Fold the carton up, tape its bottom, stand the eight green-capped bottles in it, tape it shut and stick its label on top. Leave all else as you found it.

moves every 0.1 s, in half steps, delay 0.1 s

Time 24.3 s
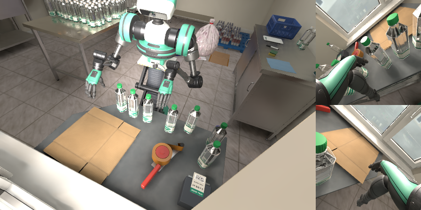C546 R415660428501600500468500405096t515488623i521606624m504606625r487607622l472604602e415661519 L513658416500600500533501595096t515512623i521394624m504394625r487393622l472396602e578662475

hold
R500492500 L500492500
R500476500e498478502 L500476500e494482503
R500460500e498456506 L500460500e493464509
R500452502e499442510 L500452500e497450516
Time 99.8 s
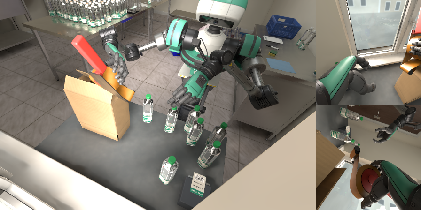C546 R453584367465534413592498462096t503487621i522608622m503606623r486601621l471591608e461616481 L518593353443581510529508595047t515484624i524422625m507422625r490460566l479461560e625603374

R438438569460496519500
R449450554469498515500
R467468535479498510500
R485484517
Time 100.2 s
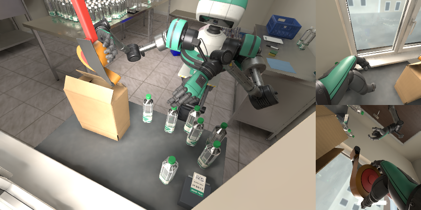C546 R441570381465505407594500465096t503487621i522608622m504606623r486601621l471591608e463621488 L518593353443581510529509595047t515484624i524422625m507422625r490460566l479461560e625603374

hold
hold
hold
hold
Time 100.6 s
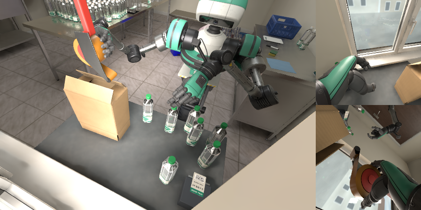C546 R439568383465500406594500465096t503487621i522608622m504606623r486601621l471591608e463622487 L518593353443581510529508595047t515484624i524422625m507422625r490460566l479461560e625603374

hold
R504498500 L502498502
hold
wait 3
B500496500
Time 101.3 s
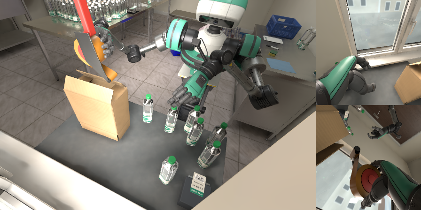C546 R439569383465500406594500465096t503487621i522608622m504606623r486601621l471591608e463622487 L518593353443581510529509595047t515484624i524422625m507422625r490460566l479461560e625603374

B500488500
B500479500
B499470500
B499462500
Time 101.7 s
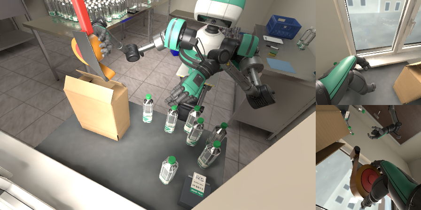C546 R435568385465500406594501465096t503488621i522608622m504606623r486601621l471591608e459622489 L514593355443581510529508595047t515484624i524422625m507422625r490460566l479461560e622603375

B499455500
B499450500
B499446500
B499442500
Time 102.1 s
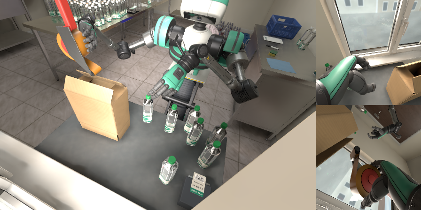C546 R418568393465500406594500465096t503487621i522608622m504606623r486601621l471591608e444622496 L497593363443581510529508595047t515484624i524422625m507422625r490460566l479461560e606603382

L500498502 B499441500
B499441500
B499443500
B499445500
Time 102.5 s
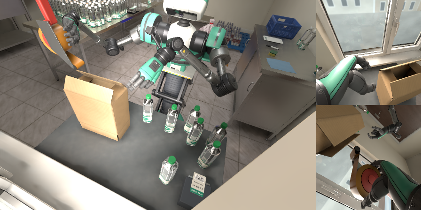C546 R396569403465500406594500465096t503487621i522608622m504606623r486601621l471591608e423622506 L475593372443581510529509595047t515484624i524422625m507422625r490460566l479461560e585603392

B499450500
B499456500
B499463500
B500470500
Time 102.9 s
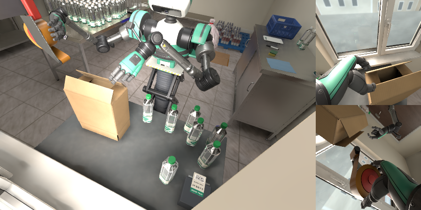C546 R378569411465500406594500465096t503487621i522608622m504606623r486601621l471591608e404622514 L457593381443582510529509595047t515484624i524422625m507422625r490460566l479461560e566603400

B500478500
B500488500
hold
hold
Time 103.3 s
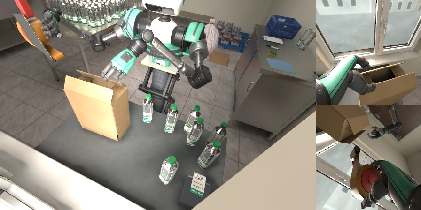C546 R371569414465500406594500465096t503487621i522608622m504606623r486601621l471591608e395622518 L449593384443582510529509595047t515484624i524422625m507422625r490460566l479461560e558603404

hold
hold
hold
hold
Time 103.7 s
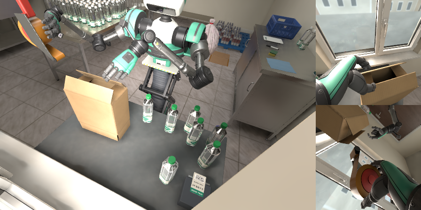C546 R372568413465500406594500465096t503487621i522608622m504606623r486601621l471591608e396622518 L451592383443581510529508595047t515484624i524422625m507422625r490460566l479461560e558603404

R500498502
hold
hold
hold
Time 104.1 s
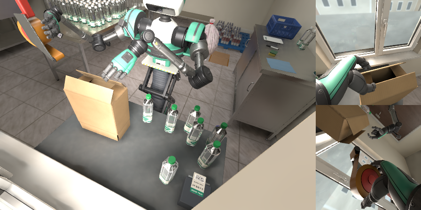C546 R372569414465500406594500465096t503487621i522608622m504606623r486601621l471591608e396622518 L451593383443581510529508595047t515484624i524422625m507422625r490460566l479461560e558603404

R500522500
R500550498
R500580496
R500592496
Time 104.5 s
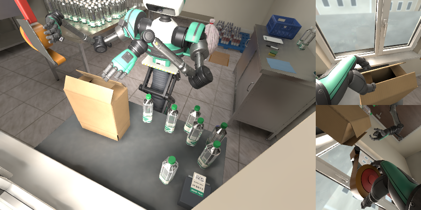C546 R372575413465500406594500465096t503487621i522608622m504606623r486601621l471591608e397625519 L451593383443581510529508595047t515484624i524422625m507422625r490460566l479461560e558603404

R500602494
R500598494
R500580496
R500560498
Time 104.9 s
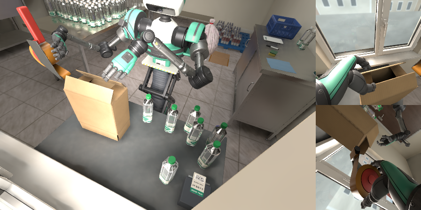C546 R371595412465500406594500465096t503487621i522608622m504606623r486601621l471591608e405636521 L451593383443581510529508595047t515484624i524422625m507422625r490460566l479461560e558603404

R502532498
hold
hold
hold
hold
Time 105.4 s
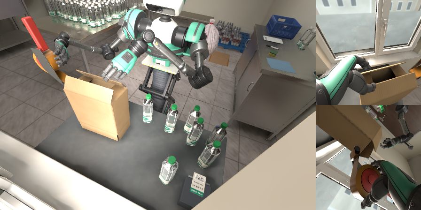C546 R372601412465500406594500465096t503487621i522608622m504606623r486601621l471591608e409639521 L451592383443581510529509595047t515484624i524422625m507422625r490460566l479461560e558603404

hold
R500496502
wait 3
L499522490500498500500t500505500i500495500m500495500
L498546480
L498556480500498500500
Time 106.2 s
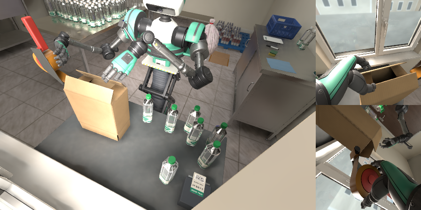C546 R371601412465500406594500465096t503487621i522608622m504606623r486601621l471591608e409639521 L450595382443581510529508595052t515486624i524420625m507420626r490460566l479461560e558604404

L499548488500498500500
L500540496
R502496500e498496506 L502538500
R510502495498500502500 L502540502m499500500
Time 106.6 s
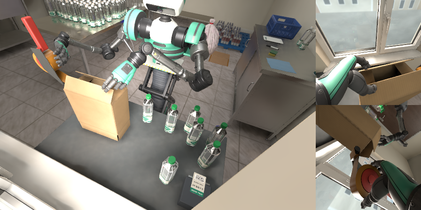C546 R371601412465500406594500465096t503487621i522608622m504606623r486601621l471591608e409639521 L450604380443581509528508596058t516490624i524418625m507416625r490460566l479461560e560609406

R519508488 L500544502m499501500
R524514482498498502500 L500548500t497499500
R524512480498500502500 L500548500m498504500
R524510482498500502500 L500542500t495499500
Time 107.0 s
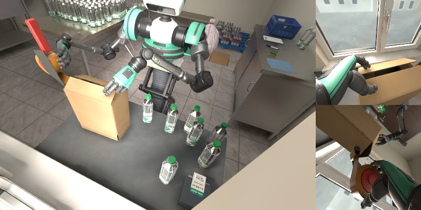C546 R375603410466499406594501466096t503487621i522608622m504606623r486601621l471591608e410640521 L450610380442581509528510596058t519489624i524418625m508414625r490460566l479461560e562612407

R527508484 Lt493501500m497504500
R527504486
R527504486 Lt492503500m497504501
R519502490 Lt491503500
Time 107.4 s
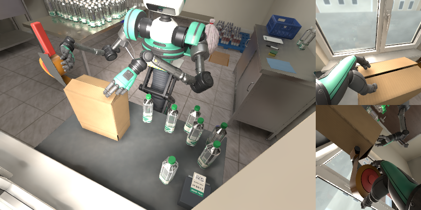C546 R380604407465498406594501465096t503487621i522608622m504606623r486601621l471591608e412642521 L450611380441581509528510595055t519487624i524418625m508416624r490460566l479461560e562613407

Lt490503500m497504501
R500498498498498500500 Lt490504500m497503501
Lt489504499m497503501
Lm497503501
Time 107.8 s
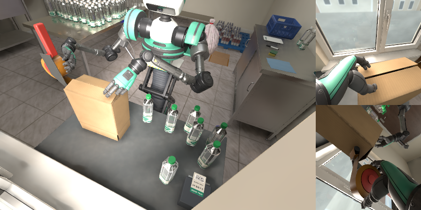C546 R382605407466497406594501466096t502487621i522608622m504606623r486602621l471591608e412642521 L450611380441581509528510596055t518488625i524418625m507417625r490460566l479461560e562613407

Lt489504499
Lt489504499m497502501
Lt488505499
R500500494
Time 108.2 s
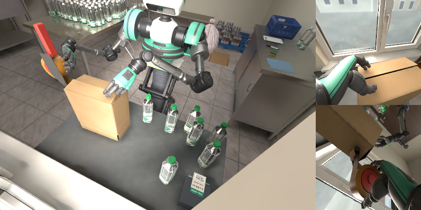C546 R382604407466497406594501466096t503487621i522608622m504606623r486602621l471591608e412643521 L450611380441581508528510596055t517488624i524418625m506418625r490460566l479461560e562613407

R501500492 Lt488505499
Lm498501501
Lt488505499
Lt488505499m499500501
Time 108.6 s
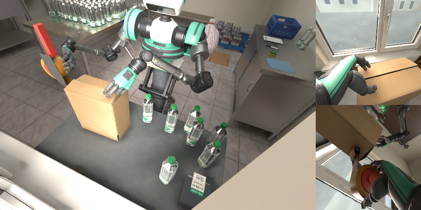C546 R382605406466497406594501466096t502487621i522608622m504606623r486602621l471591608e412642520 L450611380441581508527510596055t516488624i524418625m505419625r490460566l479461560e562613407

Lt488505499
R500500498500500498500 Lt488505499m499499502
Lm499499502
R504500496
R511498493 Lm499498501
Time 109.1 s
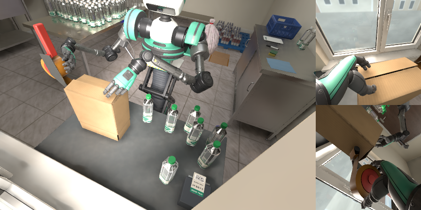C546 R382605406466497406594501466096t502487621i522608622m504606623r487602621l471591608e412642521 L450611380441581508527510596057t514490624i524418625m506419625r490460566l479461560e562613407

R515498491 Lt490504499
Lm500498501
hold
Lt491504499m500497501
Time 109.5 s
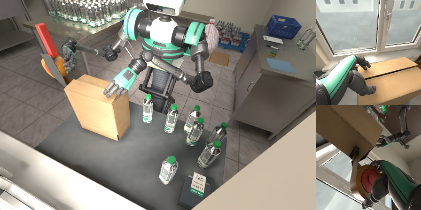C546 R383605406465497406594502465096t500488620i523607622m504606623r487602620l471592608e412643521 L450611380442581508527510596057t513490624i524418625m506418625r490460566l479461560e562613407

Lt492504499
hold
R504488496 L498524500
R504472496 L498526500t493504500m499497502
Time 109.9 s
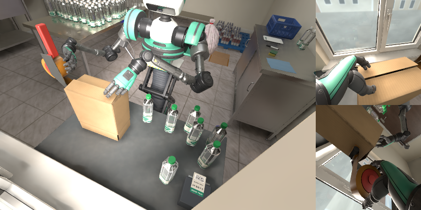C546 R383605406465497406594502465096t500488620i523607622m504606623r487602620l471592608e412643521 L450611380442581508527510596057t513489624i524418625m507418625r490460566l479461560e562613407

R504456496498500498500 L498528500
R506452495500500500500
R506454495
R506456495500498502500 Lt494505499
